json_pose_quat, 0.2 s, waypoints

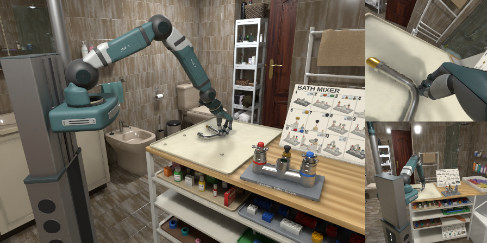R 631 220 906, -11 4 -99, 97 24 -10, 0, tips 15 42 125, 24 51 126, 7 53 126. Base. Camera 358 -923 1359, 6 95 -31, 100 -8 -4
{"arm": {"position": [0.631, 0.220, 0.906], "rotation": [0.054, -0.617, -0.785, 0.019], "gripper": 0.000, "thumb": [0.015, 0.042, 0.125], "index": [0.024, 0.051, 0.126], "middle": [0.007, 0.053, 0.126]}, "base": [0.000, 0.000, 0.000]}

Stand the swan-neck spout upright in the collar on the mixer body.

{"arm": {"rotation": [0.054, -0.618, -0.784, 0.019], "thumb": [0.015, 0.046, 0.124], "index": [0.023, 0.049, 0.125], "middle": [0.007, 0.051, 0.125]}}
